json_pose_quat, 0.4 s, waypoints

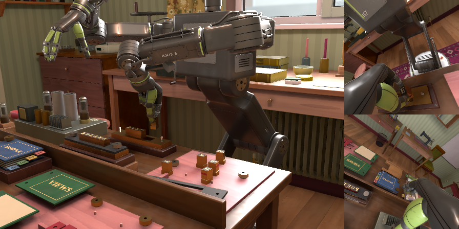R 562 -105 289, 0 0 -100, 100 0 0, 96, tips 15 -12 123, 21 106 124, 4 106 125, -13 107 122, -28 104 102. L 415 107 101, 0 0 -100, 88 47 0, 8, tips 15 -31 124, 15 -62 125, 7 -45 63, -10 -42 56, -22 -41 51. Base. Camera 1054 902 375, -65 -72 -25, -74 67 -3
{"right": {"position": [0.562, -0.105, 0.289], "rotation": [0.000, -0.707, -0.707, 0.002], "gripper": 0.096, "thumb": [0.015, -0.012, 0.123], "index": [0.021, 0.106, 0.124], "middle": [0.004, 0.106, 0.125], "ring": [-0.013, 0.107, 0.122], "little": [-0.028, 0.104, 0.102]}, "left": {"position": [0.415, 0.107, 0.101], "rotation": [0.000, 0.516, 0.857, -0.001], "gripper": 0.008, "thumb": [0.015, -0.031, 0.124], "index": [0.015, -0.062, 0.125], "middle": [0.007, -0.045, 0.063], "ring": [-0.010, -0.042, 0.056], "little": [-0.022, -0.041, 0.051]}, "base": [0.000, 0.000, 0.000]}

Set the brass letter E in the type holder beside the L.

{"right": {"rotation": [0.000, -0.707, -0.707, 0.001]}, "left": {"position": [0.421, 0.072, 0.096], "rotation": [0.003, 0.644, 0.765, 0.001], "gripper": 0.000, "thumb": [0.015, -0.038, 0.123], "index": [0.017, -0.054, 0.123], "ring": [-0.011, -0.042, 0.056], "little": [-0.021, -0.041, 0.051]}}
